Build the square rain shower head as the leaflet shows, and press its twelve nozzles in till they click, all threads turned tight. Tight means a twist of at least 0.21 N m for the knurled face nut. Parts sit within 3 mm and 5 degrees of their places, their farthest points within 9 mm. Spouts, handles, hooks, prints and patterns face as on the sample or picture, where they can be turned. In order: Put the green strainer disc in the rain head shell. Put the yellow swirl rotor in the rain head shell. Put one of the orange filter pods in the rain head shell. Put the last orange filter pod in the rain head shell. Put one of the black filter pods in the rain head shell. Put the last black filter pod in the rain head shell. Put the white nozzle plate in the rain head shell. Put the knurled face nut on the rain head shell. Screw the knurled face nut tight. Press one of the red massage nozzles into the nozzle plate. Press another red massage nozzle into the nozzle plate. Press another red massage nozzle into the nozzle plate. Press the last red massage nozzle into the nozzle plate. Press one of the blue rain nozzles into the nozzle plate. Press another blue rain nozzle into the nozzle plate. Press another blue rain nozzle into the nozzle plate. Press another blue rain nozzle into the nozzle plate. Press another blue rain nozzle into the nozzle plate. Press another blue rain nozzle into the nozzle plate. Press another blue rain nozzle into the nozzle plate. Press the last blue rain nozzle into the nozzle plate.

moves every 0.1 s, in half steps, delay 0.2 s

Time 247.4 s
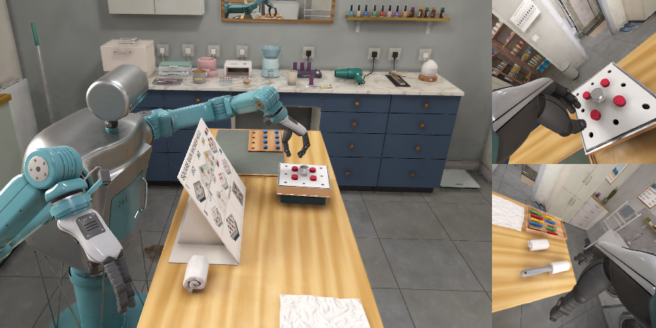C526 R440631393500600500570500428096t515488623i521606624m504606625e370632416 L543658591500600500400500496023t515472624i524434626m506434625e478637644

L489512603500496500500e449504564
L489514603500496500500
L489514603500494500500
L489516603501494502500
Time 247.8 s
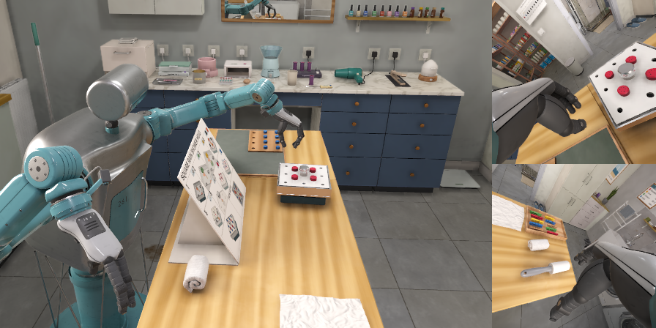C526 R440631393500600500570500428096t515488623i521606624m504606625e370632416 L541659613500600500400500493023t515472624i524434626m506434625e469638657

L491514602501494502500
L490516600
L488518601500496500500
L488524601500494500500
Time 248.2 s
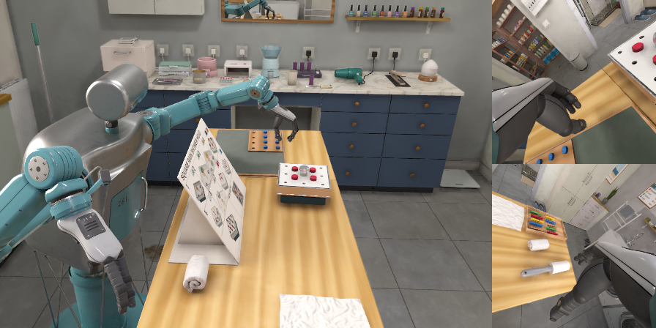C526 R440631393500600500570500428096t515488623i521606624m504606625e370632416 L539662635499600500401500488023t515472624i524434626m506434625e458639667

L491530597500494500500
L492540583500496500500
L494546566500496500500
L497544543
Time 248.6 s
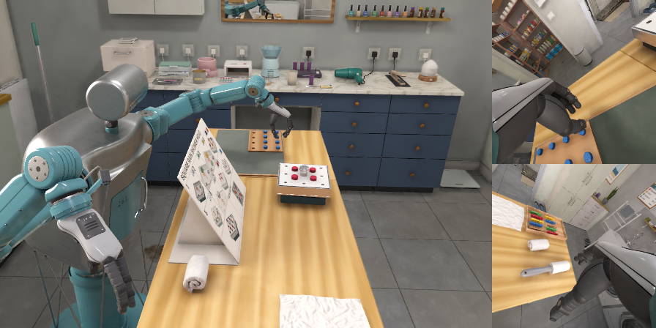C526 R440631393500600500570500428096t515488623i521606624m504606625e370632416 L536668656499600500401499485023t515472624i524434626m506434625e447640674

L498540524
L499528510
L499516503
hold
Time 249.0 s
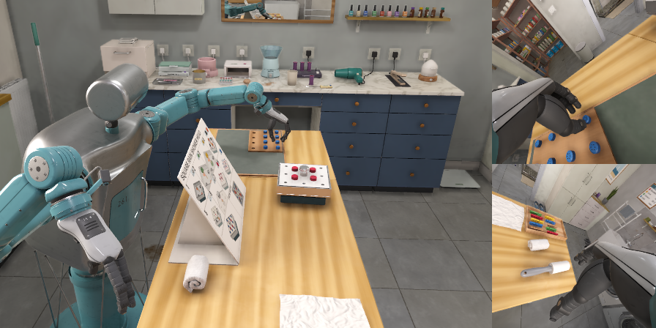C526 R440631393500600500570500428096t515488623i521606624m504606625e370632416 L536677664499600500401499484023t515472624i524434626m506434625e442641676

L500502500
hold
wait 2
L502508499
L501516497
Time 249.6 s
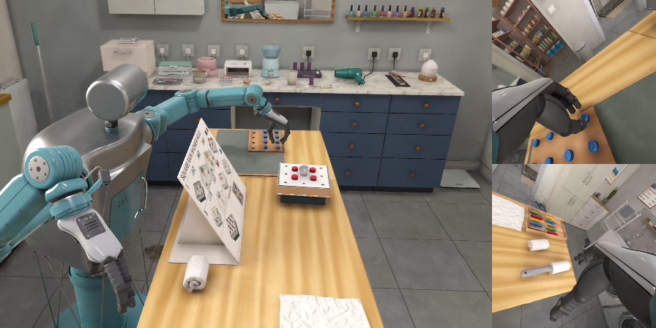C526 R440631393500600500570500428096t515488623i521606624m504606625e370632416 L535678664499600500401499484023t515472624i524434626m506434625e441641677

L499522498
L498524501t500498500i500503500m501503500
L500520500t500495500i500506500m501505500
L500514500m500505500
